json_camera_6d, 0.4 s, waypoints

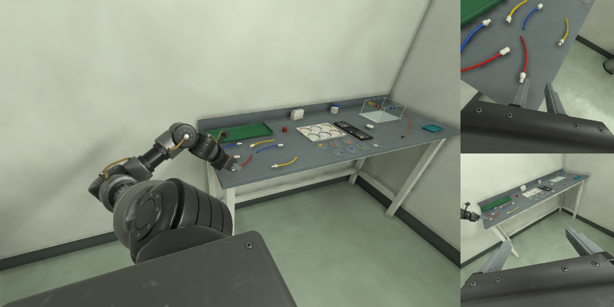R 391 190 215, 17 -17 97, 98 7 -16, 110. L 19 50 835, 54 35 76, 63 44 -64, 32. Camera 576, 0 -82 -57
{"right": {"position": [0.391, 0.190, 0.215], "rotation": [0.044, -0.984, -0.175, 0.985, 0.072, -0.158], "gripper": 0.110}, "left": {"position": [0.019, 0.050, 0.835], "rotation": [0.562, -0.827, -0.014, 0.627, 0.437, -0.645], "gripper": 0.032}}

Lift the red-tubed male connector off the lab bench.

{"right": {"position": [0.391, 0.190, 0.216], "rotation": [0.044, -0.984, -0.174, 0.985, 0.072, -0.157], "gripper": 0.110}, "left": {"position": [0.018, 0.047, 0.888], "rotation": [0.628, -0.774, 0.083, 0.625, 0.438, -0.646], "gripper": 0.032}}
